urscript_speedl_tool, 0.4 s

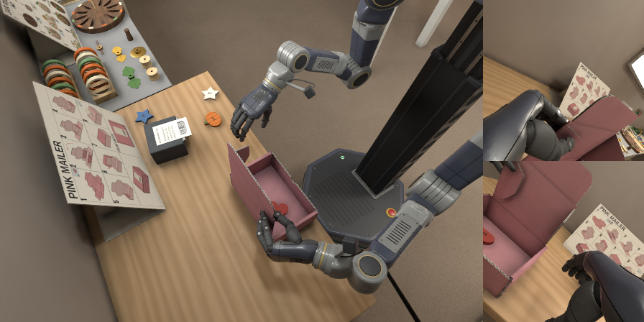R -1 720 504, -19 97 -16, -73 -25 -63, 81, tips 15 -2 124, 21 94 126, 4 94 125, -12 95 122, -27 93 107. L 23 649 211, -47 17 86, 88 0 48, 3, tips 14 -29 124, 21 -47 125, 4 -47 125, -12 -47 121, -28 -49 109. Base. Camera 832, -4 87 48, 100 5 0

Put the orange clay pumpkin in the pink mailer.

speedl(in_tool([-0.218, 0.012, 0.012, 0.20, 0.09, -0.61]), a=5) # right
rq_move(39) # right
set_thumb([0.000, 0.000, 0.000]) # right
set_index([0.000, 0.000, 0.000]) # right
set_middle([0.000, 0.000, 0.000]) # right
set_ring([0.000, 0.000, 0.000]) # right
set_little([0.000, 0.000, 0.000]) # right
speedl(in_tool([0.000, 0.000, 0.001, 0.00, 0.00, 0.00]), a=5) # left
rq_move(254) # left
set_thumb([0.000, 0.000, 0.000]) # left
set_index([0.000, 0.000, 0.000]) # left
set_middle([0.000, 0.000, 0.000]) # left
set_ring([0.000, 0.000, 0.000]) # left
set_little([0.000, 0.000, 0.000]) # left
set_base([0.000, 0.000, 0.000])
